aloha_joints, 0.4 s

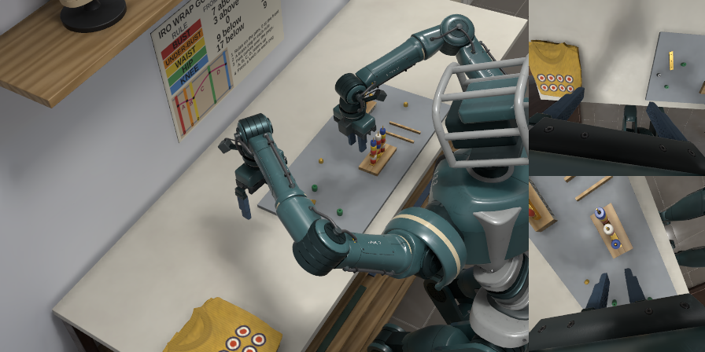R joints 121 16 -110 94 -62 85 -13, 429 -46 935, -1 -11 -99, -99 11 -1, 28. L joints -15 130 34 95 131 -98 26, 390 342 1086, 0 0 -100, 0 -100 0, 110. Torso joints 264. Base. Camera -439 1055 2289, 52 -46 -72, -73 -68 -10
[-0.253, 2.274, 0.597, 1.666, 2.278, -1.718, 0.456, 1.00, 2.111, 0.278, -1.913, 1.645, -1.090, 1.487, -0.232, 0.26, 0.264, 0.000, 0.000, 0.000]

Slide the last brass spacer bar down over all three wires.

[-0.253, 2.275, 0.597, 1.665, 2.279, -1.719, 0.455, 1.00, 2.052, 0.101, -1.928, 1.440, -1.047, 1.437, 0.045, 0.26, 0.264, 0.000, 0.000, 0.000]
